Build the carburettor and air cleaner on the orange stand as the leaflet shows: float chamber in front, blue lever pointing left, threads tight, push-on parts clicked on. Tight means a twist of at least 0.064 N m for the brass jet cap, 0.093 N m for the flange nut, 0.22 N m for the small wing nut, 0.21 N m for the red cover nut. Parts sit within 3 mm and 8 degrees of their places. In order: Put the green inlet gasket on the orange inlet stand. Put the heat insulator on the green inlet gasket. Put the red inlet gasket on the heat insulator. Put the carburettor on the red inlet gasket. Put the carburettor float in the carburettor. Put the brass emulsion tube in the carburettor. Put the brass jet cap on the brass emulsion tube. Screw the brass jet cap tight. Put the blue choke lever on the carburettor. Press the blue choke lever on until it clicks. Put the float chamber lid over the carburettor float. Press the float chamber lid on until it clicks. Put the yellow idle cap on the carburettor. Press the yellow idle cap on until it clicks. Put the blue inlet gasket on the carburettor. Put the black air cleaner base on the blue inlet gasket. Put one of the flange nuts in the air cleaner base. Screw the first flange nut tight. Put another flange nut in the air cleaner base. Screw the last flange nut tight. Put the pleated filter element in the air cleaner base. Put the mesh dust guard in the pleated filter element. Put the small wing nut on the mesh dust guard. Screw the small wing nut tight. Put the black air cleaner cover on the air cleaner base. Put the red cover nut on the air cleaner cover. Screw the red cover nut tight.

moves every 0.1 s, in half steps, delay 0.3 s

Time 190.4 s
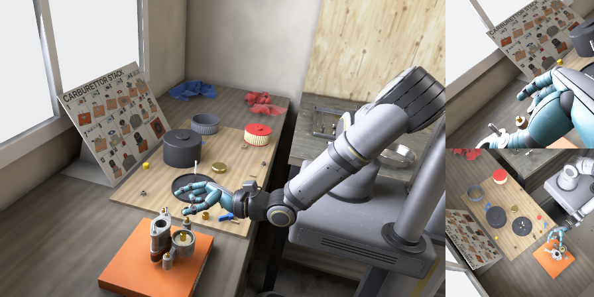C529 R492616391410525465465504594038t513503605i513572606m505536562e585541373

R498496527537458451500t500509500i500496500
R498496527536458456500t500509500
R501496525539456461500t500501499i500493499m500500499
R503494525540454465500t500501500i500499500m500500501
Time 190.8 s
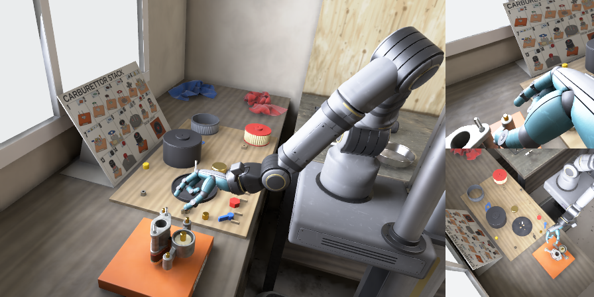C529 R492616394430558457448500585025t513512605i513562606m505536562e584528386

R509494522541450469500t500502500i500498500m500500501
R512496521542446471500t500507499i500496499m500500499
R518496519544442474500t500501500i499500500m500501500
R522496517545440478500t500501500i500502500
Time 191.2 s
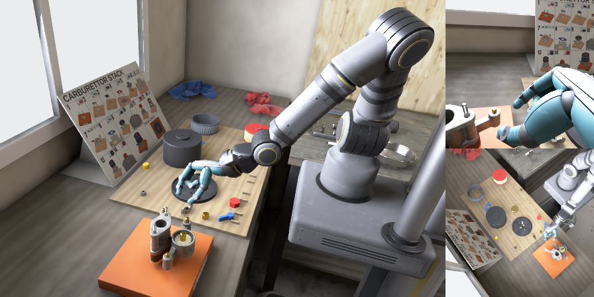C529 R493616398455579458429497570018t513516605i513558605m505536562e584522397

R523496515547438482500i500503500m500500501
R526498516544436487500
R526498516542434492500
R526500516539434495500
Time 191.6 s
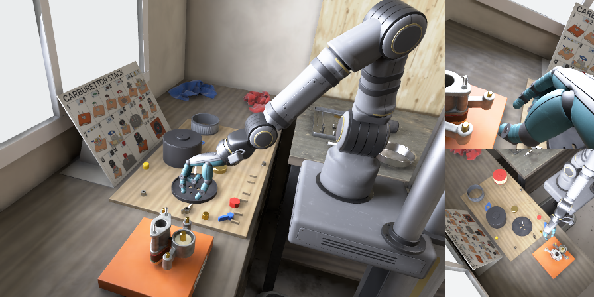C529 R497616401479592468410494544016t513519605i513558605m505537562e585519406

R523498515532438500500
R518498514525442503500
R514496514519446503500
R512496515514442503500
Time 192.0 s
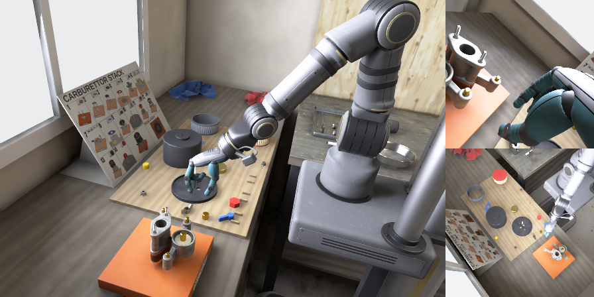C529 R501617403491599485401493509016t513519605i513559605m505537563e586517415

R515500516511438502500
R514506520508432499500
R513512523506428498500
R508520527507424495500e447514486
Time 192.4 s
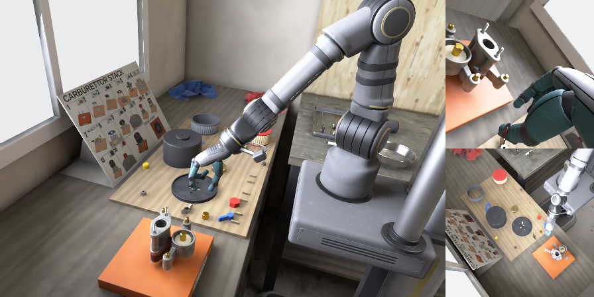C529 R503616406491599494403490479016t513519605i513559605m505537563e586516421

R507524529507422495500e433520481
R505530530507422495500
R505534528507420495500
R503538525507420495500
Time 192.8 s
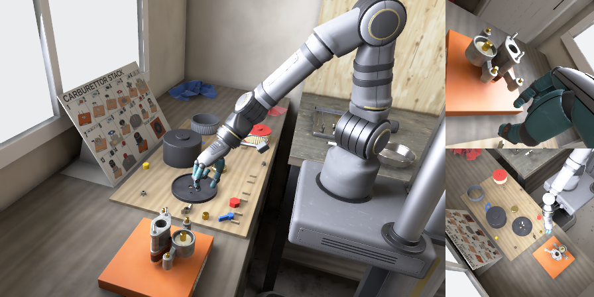C529 R505618409494600495418492443016t513519605i513559605m505537563e583517420

R502542523505422496500
R504544520506422498500
R502546516504426499500
R501546513504428499500
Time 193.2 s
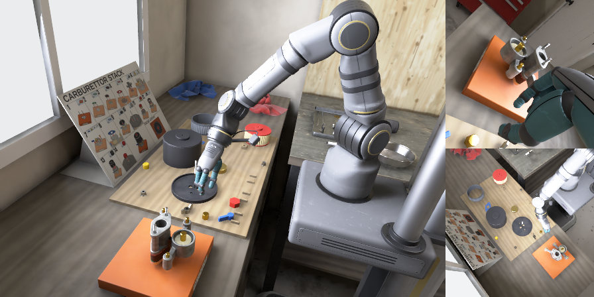C529 R505622413498600497444496417016t513519605i513559605m505537563e570521417

R501546508502430499500
R500550504502434499500
R501548502500442500500
R501536502500460500500
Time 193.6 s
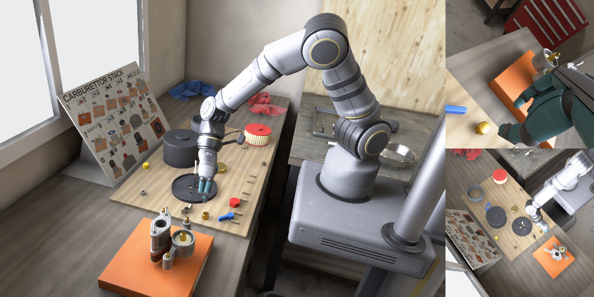C529 R506630415500600500486500401016t513519605i513559605m505537563e558529416

hold
hold
hold
hold
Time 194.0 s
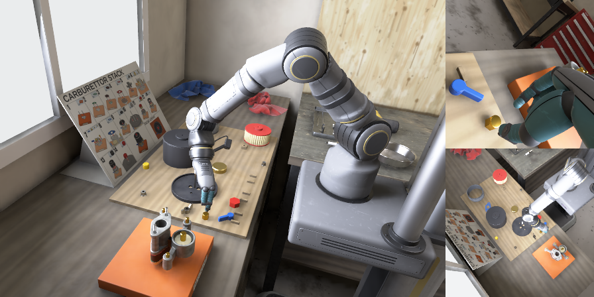C529 R506637416500600500516500401016t513519605i513559605m505537563e549536415

R501518502500498500500
R501534502500496500500
R501542502
R498536501
R498528501
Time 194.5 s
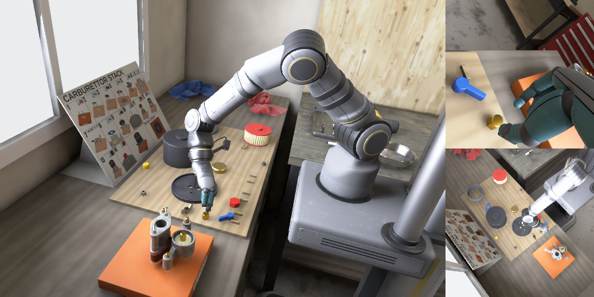C529 R506638416500600500518500402016t513519605i513559605m505537563e548537415

R500522500
R501518502
R501514502
hold
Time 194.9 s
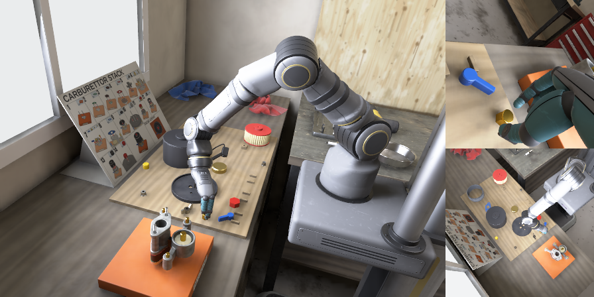C529 R506644416500600500520500402016t513519605i513559605m505537563e545541415

hold
hold
Rt500504500i500499500
Rt500506500i500496500
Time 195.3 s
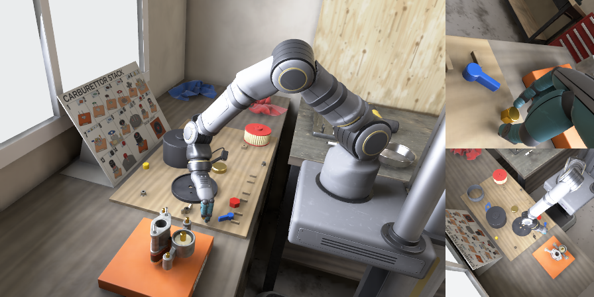C529 R506646416500600500520500402016t513519605i513559605m505537563e544543415

hold
Rt500505500
Rt500505500i500496500
Rt500505500
Rt500505500i500496500
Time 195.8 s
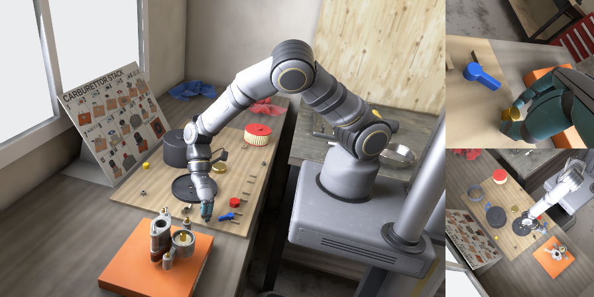C529 R506646416500600500520500402010t513524605i513556605m505537563e544543415

Rt500503499i500498499
Rt500506497i501494498m500500498
Rt500509496i501491497m500500497
hold
